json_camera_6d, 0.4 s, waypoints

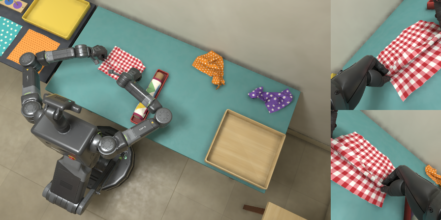R -210 -204 1720, -7 30 95, 45 -84 30, 0, tips 15 38 126, 22 50 126, 4 48 126, -13 47 122, -28 49 109. L -402 -334 1755, 0 34 94, -69 68 -25, 0, tips 15 -41 125, 22 -51 126, 4 -47 125, -12 -47 121, -28 -49 109. Base. Camera 1626, 1 -28 -96
{"right": {"position": [-0.210, -0.204, 1.720], "rotation": [-0.889, -0.453, 0.072, 0.452, -0.840, 0.299], "gripper": 0.000, "thumb": [0.015, 0.038, 0.126], "index": [0.022, 0.050, 0.126], "middle": [0.004, 0.048, 0.126], "ring": [-0.013, 0.047, 0.122], "little": [-0.028, 0.049, 0.109]}, "left": {"position": [-0.402, -0.334, 1.755], "rotation": [0.728, 0.645, -0.233, -0.686, 0.683, -0.252], "gripper": 0.000, "thumb": [0.015, -0.041, 0.125], "index": [0.022, -0.051, 0.126], "middle": [0.004, -0.047, 0.125], "ring": [-0.012, -0.047, 0.121], "little": [-0.028, -0.049, 0.109]}, "base": [0.000, 0.000, 0.000]}

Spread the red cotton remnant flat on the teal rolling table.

{"right": {"position": [-0.210, -0.204, 1.721], "rotation": [-0.889, -0.453, 0.072, 0.453, -0.841, 0.298], "gripper": 0.000, "thumb": [0.015, 0.050, 0.122], "index": [0.020, 0.045, 0.124], "middle": [0.004, 0.047, 0.124], "ring": [-0.013, 0.049, 0.122], "little": [-0.028, 0.051, 0.109]}, "left": {"position": [-0.401, -0.333, 1.757], "rotation": [0.728, 0.645, -0.232, -0.686, 0.683, -0.251], "gripper": 0.000, "thumb": [0.015, -0.048, 0.122], "index": [0.021, -0.047, 0.124], "middle": [0.004, -0.047, 0.124], "ring": [-0.012, -0.050, 0.121], "little": [-0.028, -0.052, 0.109]}, "base": [0.000, 0.000, 0.000]}
